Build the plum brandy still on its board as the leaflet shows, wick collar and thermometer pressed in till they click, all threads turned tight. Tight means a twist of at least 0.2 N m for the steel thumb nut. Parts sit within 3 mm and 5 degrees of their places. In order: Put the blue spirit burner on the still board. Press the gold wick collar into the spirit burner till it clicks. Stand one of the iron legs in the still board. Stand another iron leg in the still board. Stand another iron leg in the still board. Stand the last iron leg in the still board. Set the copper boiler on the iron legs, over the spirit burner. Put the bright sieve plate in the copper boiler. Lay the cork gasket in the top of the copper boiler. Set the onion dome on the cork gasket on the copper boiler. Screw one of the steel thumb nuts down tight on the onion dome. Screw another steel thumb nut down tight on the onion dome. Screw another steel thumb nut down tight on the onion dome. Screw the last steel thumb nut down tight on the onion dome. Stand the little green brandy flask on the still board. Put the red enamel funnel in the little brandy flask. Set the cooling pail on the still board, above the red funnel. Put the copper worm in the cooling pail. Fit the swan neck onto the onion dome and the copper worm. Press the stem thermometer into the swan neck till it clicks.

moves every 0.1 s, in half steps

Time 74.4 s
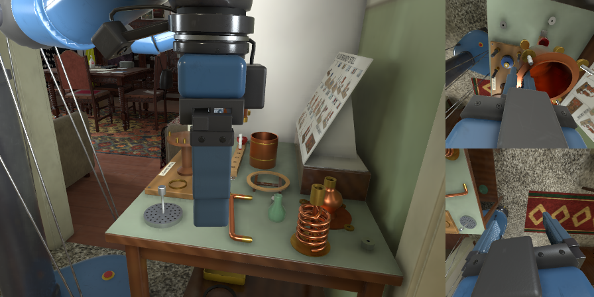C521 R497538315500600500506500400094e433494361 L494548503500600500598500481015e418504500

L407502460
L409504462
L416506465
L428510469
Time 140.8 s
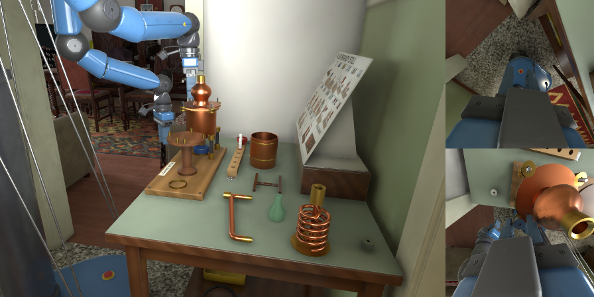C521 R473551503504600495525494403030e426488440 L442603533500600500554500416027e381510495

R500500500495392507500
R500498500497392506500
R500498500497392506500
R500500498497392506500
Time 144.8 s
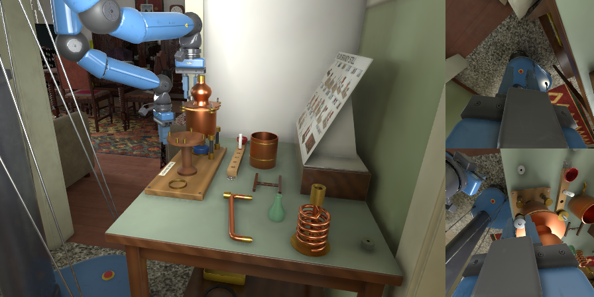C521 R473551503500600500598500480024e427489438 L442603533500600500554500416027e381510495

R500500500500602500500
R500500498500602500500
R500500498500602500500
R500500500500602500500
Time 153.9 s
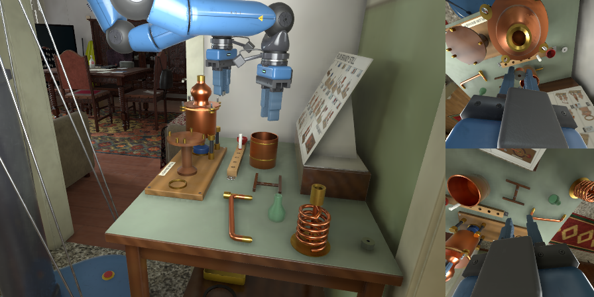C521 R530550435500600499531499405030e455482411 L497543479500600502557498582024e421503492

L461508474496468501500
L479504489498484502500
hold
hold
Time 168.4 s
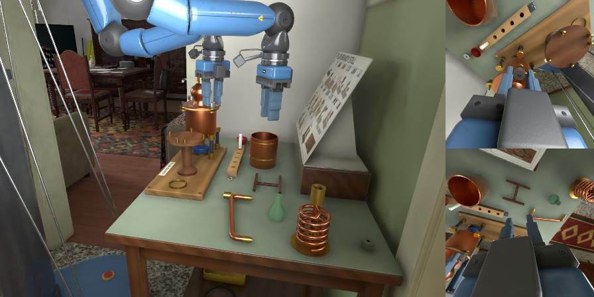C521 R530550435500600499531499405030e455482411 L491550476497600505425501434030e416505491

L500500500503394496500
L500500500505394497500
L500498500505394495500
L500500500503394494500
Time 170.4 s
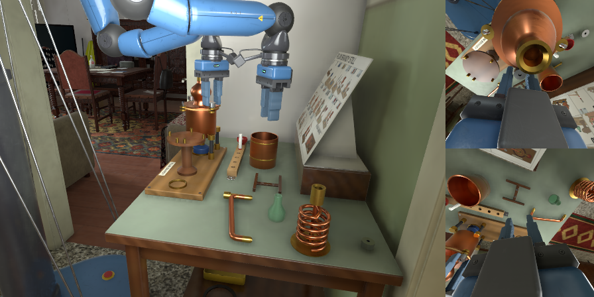C521 R530550435500600499531499405030e455482411 L491550476500600500584500554030e414505492

hold
hold
hold
L500498500500508500500
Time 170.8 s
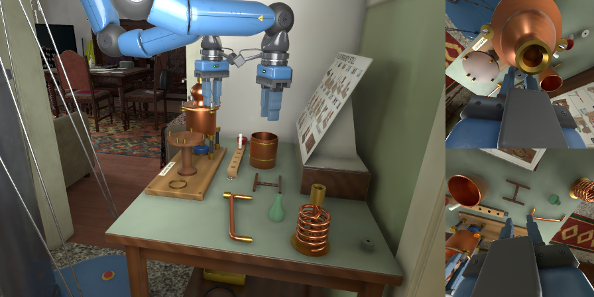C521 R530550435500600499531499405030e455482411 L491550476500600500584500554024e414505492

L500500500500544500500
L500500500500584500500
L500500500500602500500
L500500500500606500500
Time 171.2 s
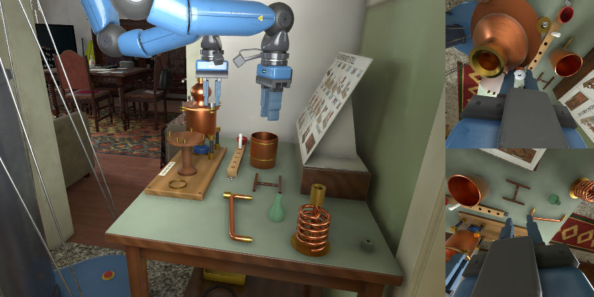C521 R530550435500600499531499405030e455482411 L491551476500600500600500494024e414505492

L500500500500606500500
L500500500500606500500
L500500500500606500500
L500500500500606500500
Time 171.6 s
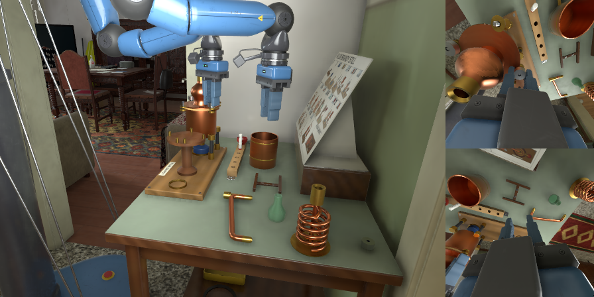C521 R530550435500600499531499405030e455482411 L491551476500600500565500424024e414505492

L500500500500606500500
L500500500500608500500
L500500500500608500500
L500500498500606500500
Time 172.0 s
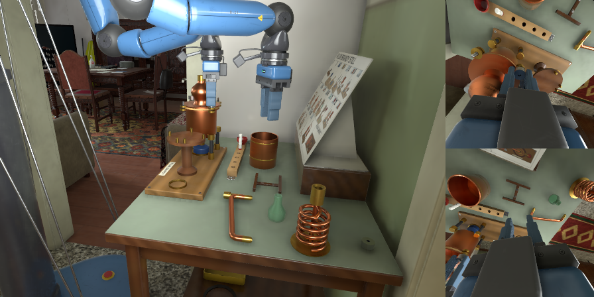C521 R530550435500600499531499405030e455482411 L491550476500600501491501400024e414505492

L502502498498608500500
L502500498498608502500
L500500500498606502500
L500500500498608500500
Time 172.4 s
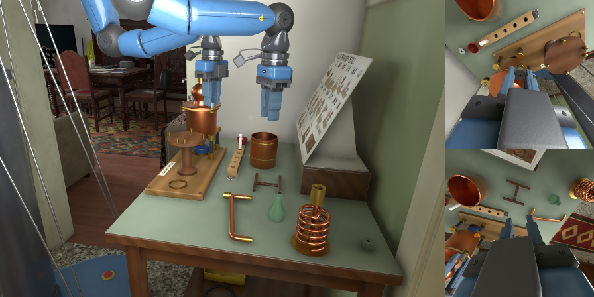C521 R530550435500600499531499405030e455482411 L491551476500600500422500438024e414505492

L500500500498608500500
L500500498500606500500
L500500498500606500500
L500500500500606500500
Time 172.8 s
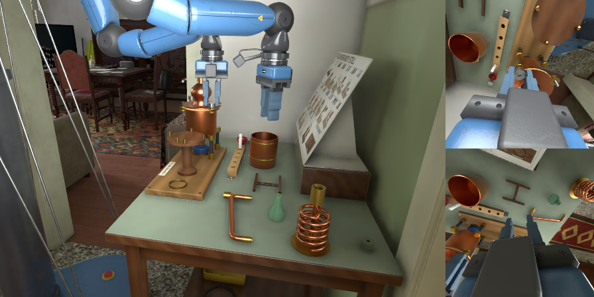C521 R530550435500600499531499405030e455482411 L492551476500600500401500514024e414505492

L500500500500606500500
L500500500500606500500
L500500498498608500500
L500500500498608500500
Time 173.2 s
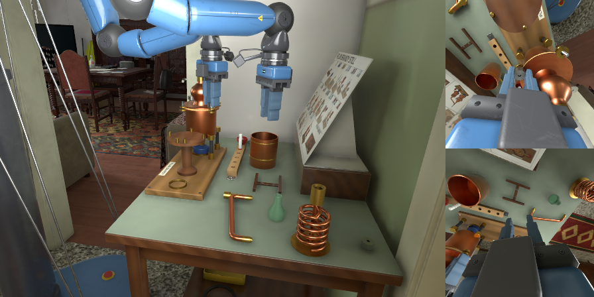C521 R530550435500600499531499405030e455482411 L491551476500600500441500581024e414505492

L500498500498606500500
L500498500498600500500
L500498500500562500500
L500498500500522500500
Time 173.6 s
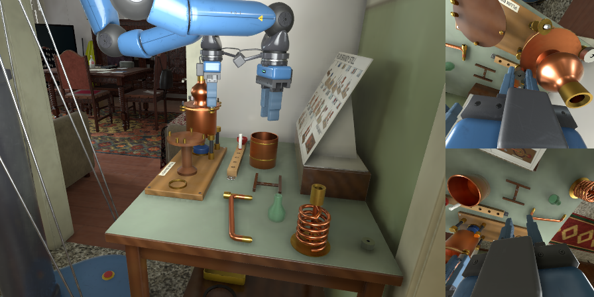C521 R530550435500600499531499405030e455482411 L491551476500600501494499600024e414505492

hold
hold
L500498500498500500510
L500498500498500500506
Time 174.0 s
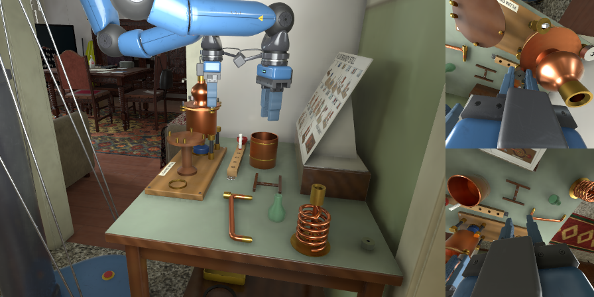C521 R530550435500600499531499405030e455482411 L492551476500600500495500600024e414505492

hold
hold
hold
hold
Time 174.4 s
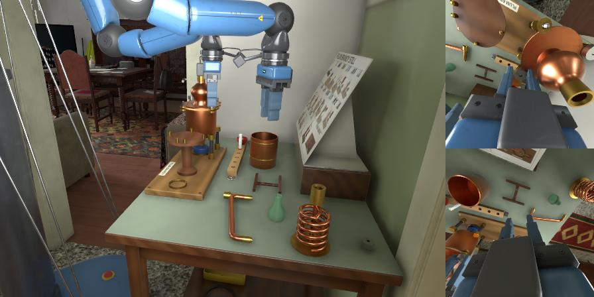C521 R530550435500600499531499405030e455482411 L492551476500600500495500600030e414505492

L498500500500492500500
L498498500504456503500
L498498500508416503500
L500500500508398501500
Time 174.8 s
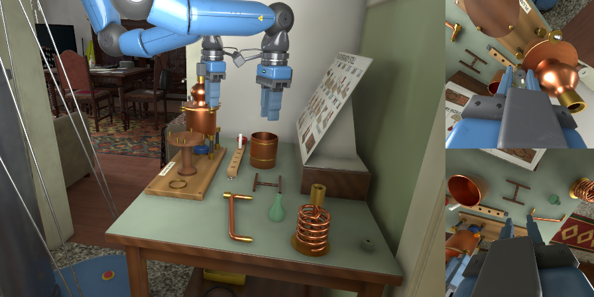C521 R530550435500600499531499405030e455482411 L492551476498600503454496589030e416505492

L498500500508394499500
L500498500506394499500
L500498500505394497500
L500500502503394494500
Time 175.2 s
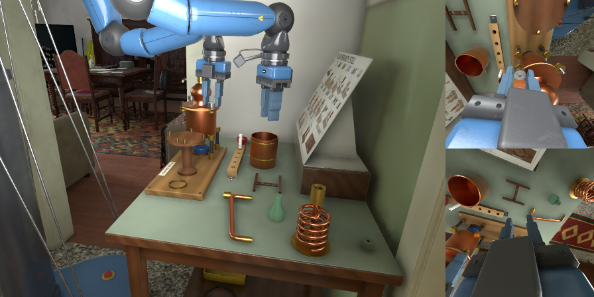C521 R530550435500600499531499405030e455482411 L492550476496600505404495528030e417504491

L498500502503394494500
L498500500505394495500
L500500500505394495500
L500500500503394494500
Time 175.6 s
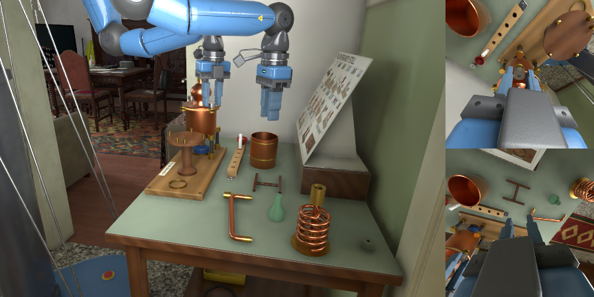C521 R530550435500600499531499405030e455482411 L491551476497600505413500450030e417504491

L500498500503394494500
L500498500503394494500
L500498500503394494500
L500500500505394495500
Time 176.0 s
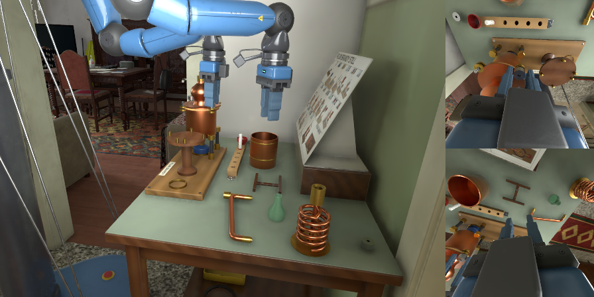C521 R530550435500600499531499405030e455482411 L491551476497600505476504403030e416505491

L500500500505394497500
L500500500503394494500
L498500500503394494500
L498500500503394494500
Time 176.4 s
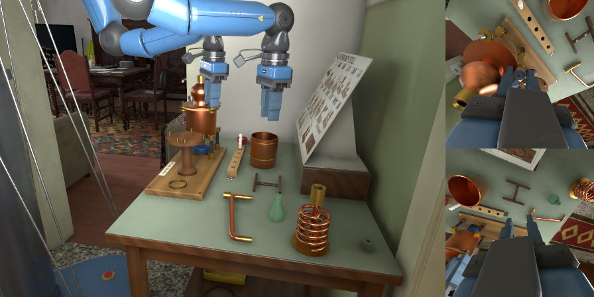C521 R530550435500600499531499405030e455482411 L491551476497600505553506415030e416504491

L500498500503394494500
L500498500503394494500
L500500500503394494500
L498500500503394494500
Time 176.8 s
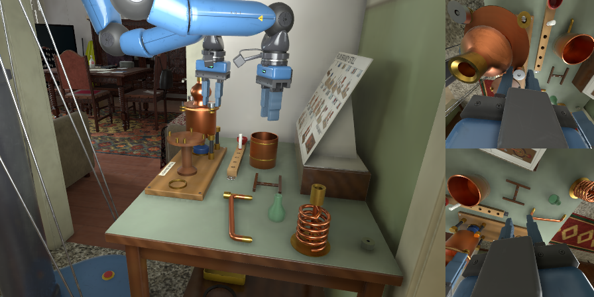C521 R530550435500600499531499405030e455482411 L491551476497600505598504480030e416504491

L498500500499394494500
L500498500495394493500
L500498500495402493500
L498500500497440495500
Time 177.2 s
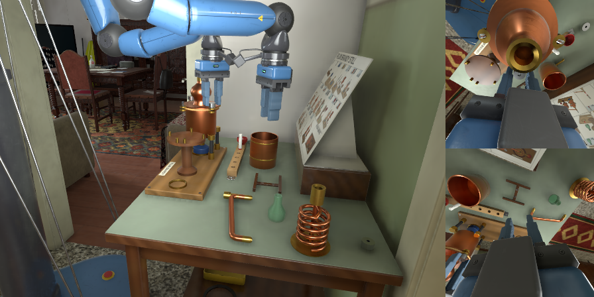C521 R530550435500600499531499405030e455482411 L491551476500600500586500551030e415505492

L498500500498478498500
hold
L502500498500500500470
L500500500
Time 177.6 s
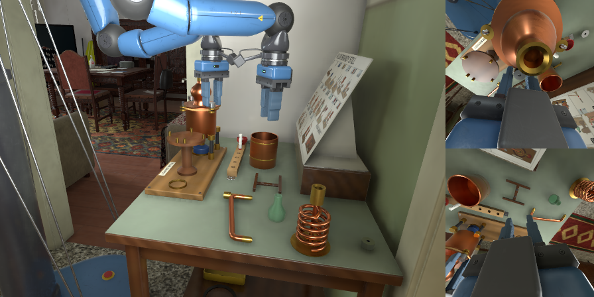C521 R530550435500600499531499405030e455482411 L492551476500600500584500555030e414505492

hold
hold
L500500500500508500500
L500500500500542500500
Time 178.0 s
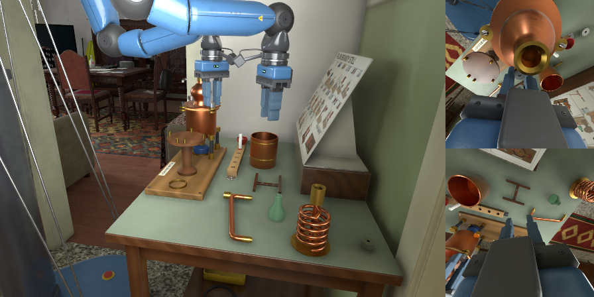C521 R530550435500600499531499405030e455482411 L492551476500600500587500549024e414505492

L500500500500580500500
L500500500500596500500
L500500500500598500500
L500500500500600500500
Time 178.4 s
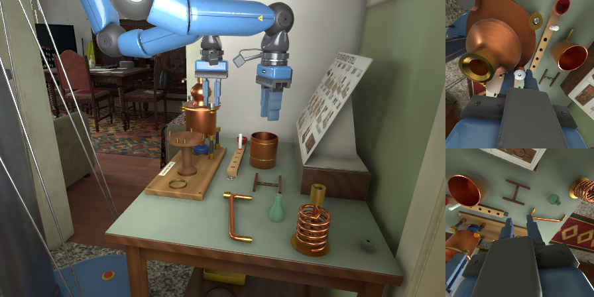C521 R530550435500600499531499405030e455482411 L491551476500600500598500480024e414505492

L500500500500600500500
L500500500500600500500
L500502500498600500500
L500500500500600500500
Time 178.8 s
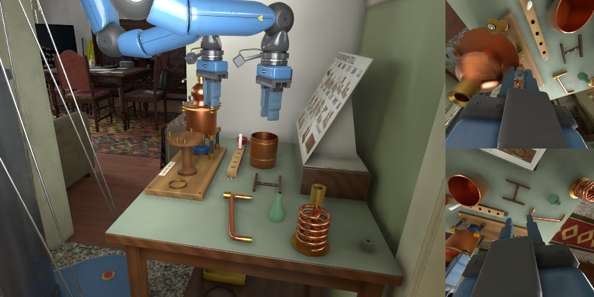C521 R530550435500600499531499405030e455482411 L491551476500600500557500418024e414505492

L500500500500600500500
L500500500500600500500
L500500500500600500500
L502502500498602500500
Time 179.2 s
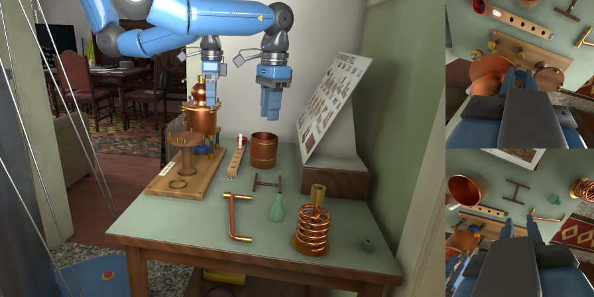C521 R530550435500600499531499405030e455482411 L491551476500600501486501401024e414505492

L502502498498602502500
L502500500498602502500
L500500500498600500500
L500500500498600500500
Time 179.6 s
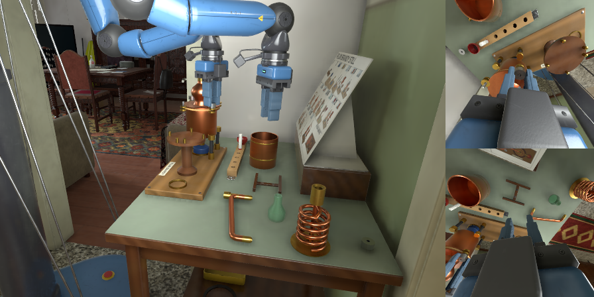C521 R530550435500600499531499405030e455482411 L492551476500600500422500438024e414505492

L500500500500600500500
L500500500500600500500
L500500500500594500500
L500500500500560500500
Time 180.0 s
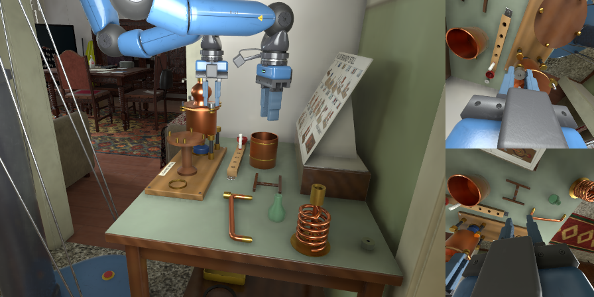C521 R530550435500600499531499405030e455482411 L491551476500600500400500501025e414505492

L502500500500524500500
hold
hold
L500500500500544498500
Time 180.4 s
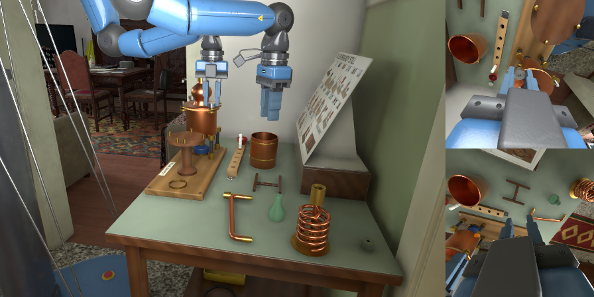C521 R530550435500600499531499405030e455482411 L491551476500600500401500510025e415505492

L500500500500580498500
L500500500500558500500
hold
L500500500498506500500
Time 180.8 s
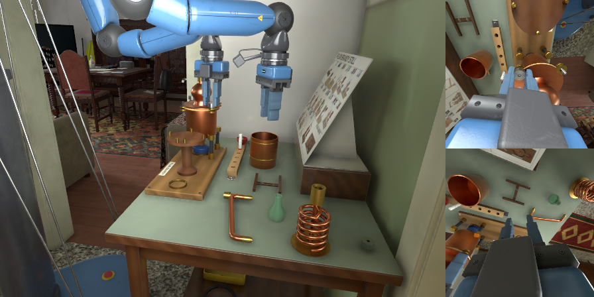C521 R530550435500600499531499405030e455482411 L491551476500600500410500543024e414505492

hold
hold
L500500500500534500500
L500500500500568500500
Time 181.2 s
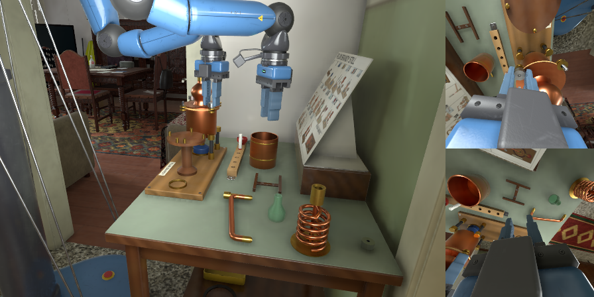C521 R530550435500600499531499405030e455482411 L491551476500600501418499558024e414505492

L500500500498580500500
L502500500498582500500
L502500500500582500500
L500500500500576500500
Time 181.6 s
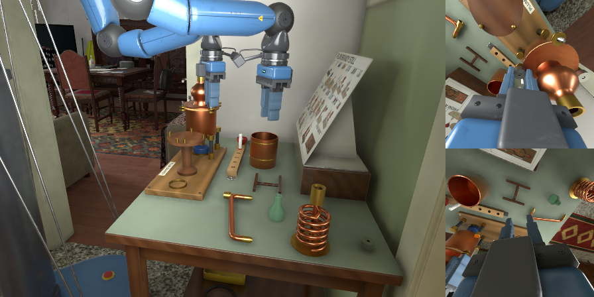C521 R530550435500600499531499405030e455482411 L492551476500600500465500594024e414505492

L498500500500548500500
hold
hold
hold
L498498500500502502510
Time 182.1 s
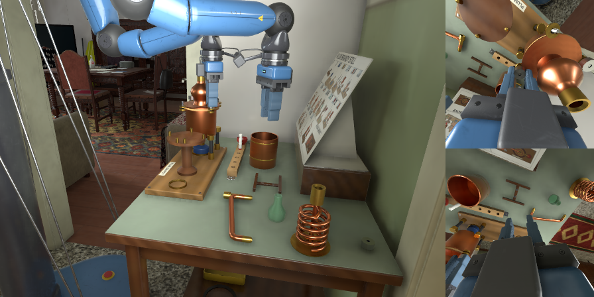C521 R530550435500600499531499405030e455482411 L492551476500600500478500598024e414505492

L498498500500502502505
hold
hold
hold
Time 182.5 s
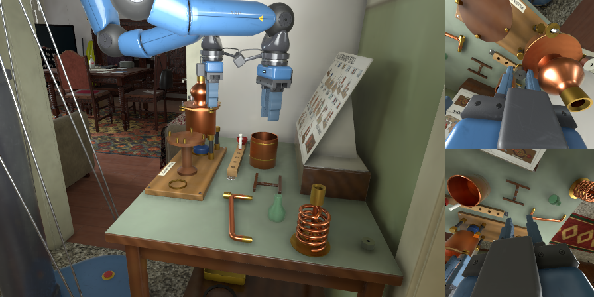C521 R530550435500600499531499405030e455482411 L491551476500600500479500598029e414505492

hold
L500500502502476500500
L500498502506432501500
L498498500508402503500
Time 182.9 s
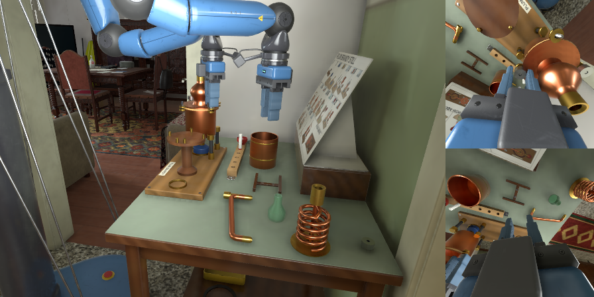C521 R530550435500600499531499405030e455482411 L492551476499600502456498590029e415505492

L498498500508394501500
L500500500508394499500
L500500500505392497500
L498500500503392494500
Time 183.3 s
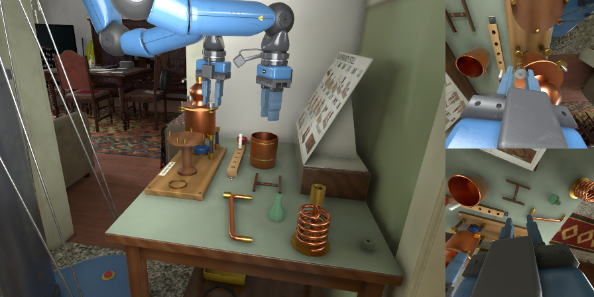C521 R530550435500600499531499405030e455482411 L492550476496600505405495531029e417504491

L498502498503392492500
L501502496503392492500
L500500498503390492500
L500498500503392492500
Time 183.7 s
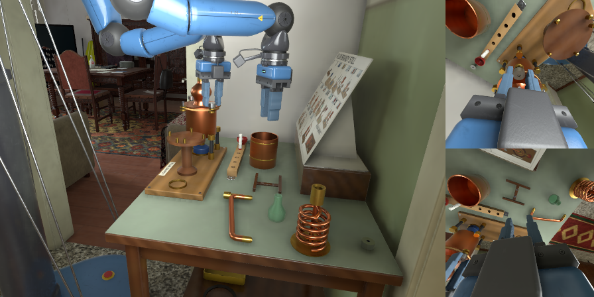C521 R530550435500600499531499405030e455482411 L491551476496600505412499452029e417504491

L500500502503392494500
L500500502503392494500
L500498500505392495500
L500498498503394494500
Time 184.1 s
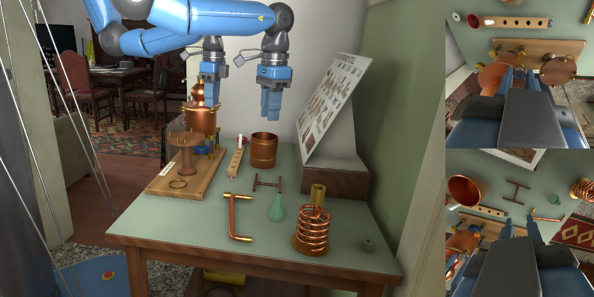C521 R530550435500600499531499405030e455482411 L491551476497600505475504403029e416504491

L500500498501394494500
L500500500497392493500
L500498500495392493500
L498498500495416493500
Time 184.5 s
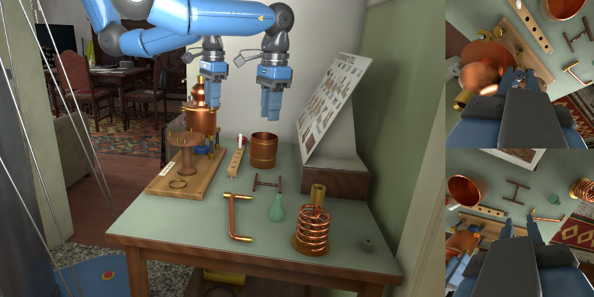C521 R530550435500600499531500405030e455482411 L492551476499600501553502415029e415505492

L498500502496460497500
hold
L500500500500500500500
L500500498500500500471
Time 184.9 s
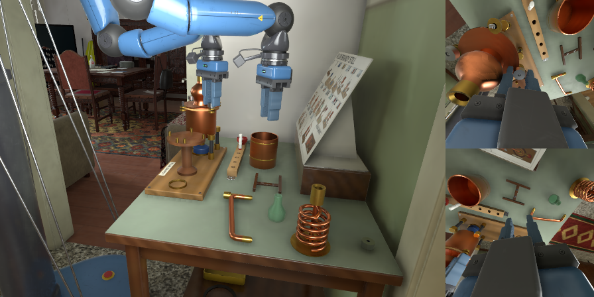C521 R530550435500600499531499405030e455482411 L491551476500600500567500426029e415505492

hold
hold
hold
hold
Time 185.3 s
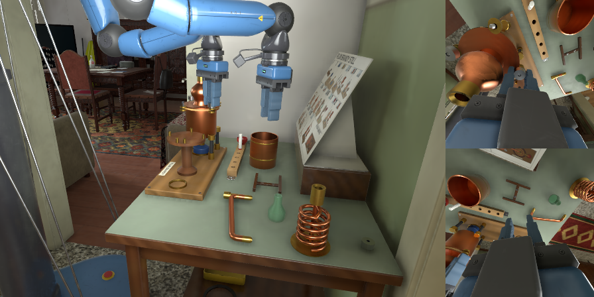C521 R530550435500600499531499405030e455482411 L491551476500600500568500426025e415505492

hold
L500500500500516498500
L500500500500544498500
L500500500500564500500
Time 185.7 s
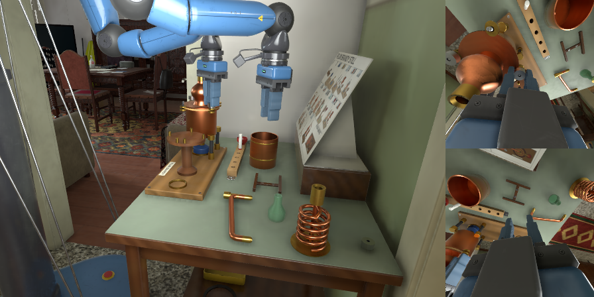C521 R530550435500600499531499405030e455482411 L491551476500600500556500417024e414505492

L500500500500570500500
L500500500500554500500
L500500500500528500500
hold
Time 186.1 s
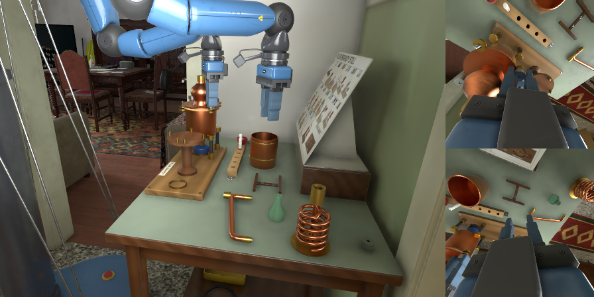C521 R530550435500600499531499405030e455482411 L492551476500600500522500402024e414505492

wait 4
L498502500
hold
hold
L498502502500534500500
L498502502500568500500
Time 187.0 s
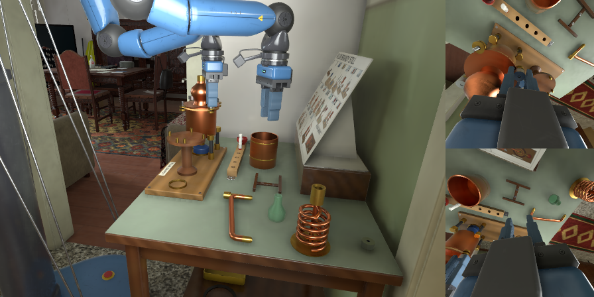C521 R530550435500600499531499405030e455482411 L492551475500600500512500401025e414505492

L498502502500580500500
L500500500500580500500
L500500502502584500500
L500500502500578500500
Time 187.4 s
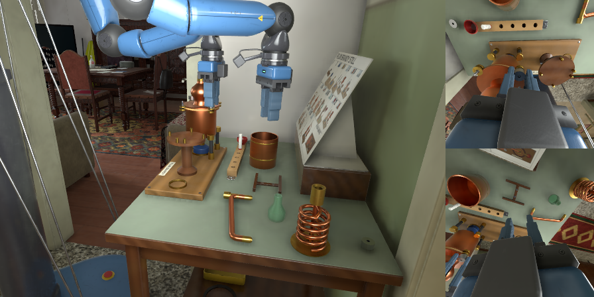C521 R530550435500600499531500405030e455482411 L491551475500600500454500411025e414505492

L500500502500548500500
hold
hold
hold
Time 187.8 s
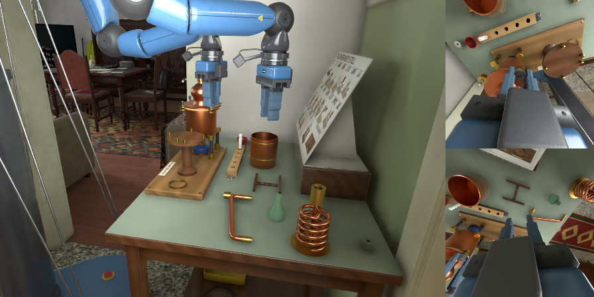C521 R530550435500600499531499405030e455482411 L491551475500600500437500423024e414505492

L502500502500502500510
L502500502500502500505
hold
hold
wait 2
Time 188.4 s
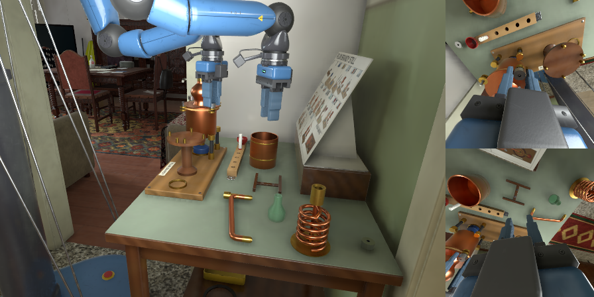C521 R530550435500600499531499405030e455482411 L492551476500600500436500423029e414505492

L502488500
L508468503500498500500
L530460513500492500511
L569470526500484500500
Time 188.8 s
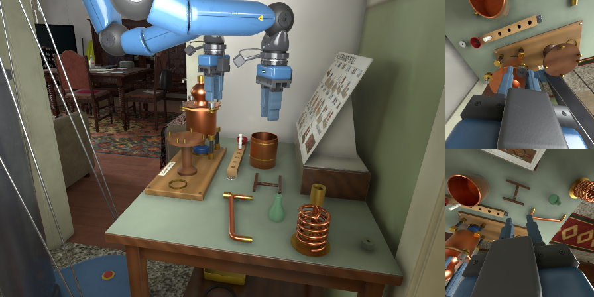C521 R530550435500600499531499405030e455482411 L495546477500600500438500421029e418504492

L594484536500480500500
L603494542500480500500
L598498551500480500500
L585498565500480498500
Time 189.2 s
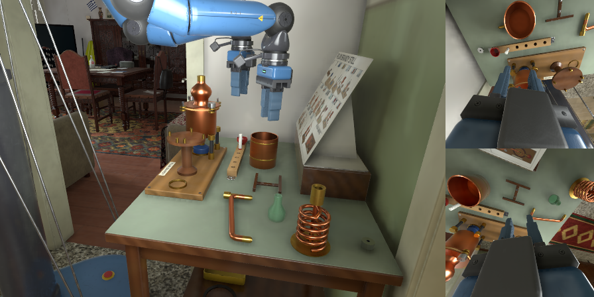C521 R531550435500600499531499405030e455482411 L516544486499600499451499413040e437494494

L565498582500480498500
L542498597500478498500
L523500606500478498500
L506504610502480498500
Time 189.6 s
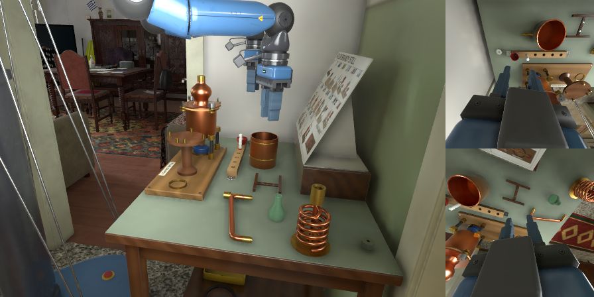C521 R530550435500600499531499405030e455482411 L526544506500600499465499406040e447487502

L499514603502482500500
L497528590500482500500
L496536566500484500500
L497538536502488500500
